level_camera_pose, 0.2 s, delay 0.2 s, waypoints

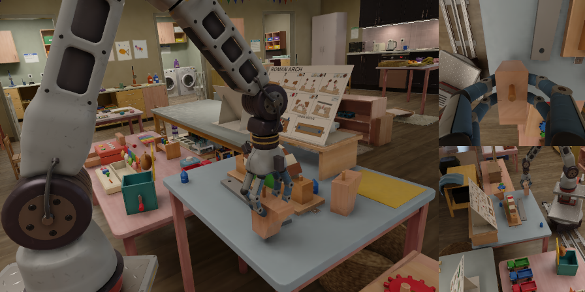R 87 358 612, 0 100 0, 86 0 52, 41, tips 18 -28 146, 18 29 146, -18 29 146, -18 -28 146. Base. Camera 472, -3 31 95, 100 9 0
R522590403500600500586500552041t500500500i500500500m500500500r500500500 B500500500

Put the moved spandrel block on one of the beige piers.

R522575423500600500585500552026t500528489i500461482m500460482r500538483
